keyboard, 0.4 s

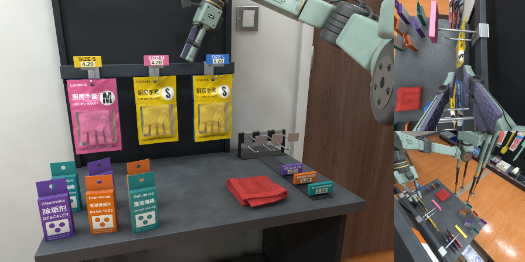R -21 -10 850, -43 90 1, -25 -13 96, 14. Base. Camera 1056, 0 26 97, 100 2 0

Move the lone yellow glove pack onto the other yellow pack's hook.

> a32 f19 i3 j1
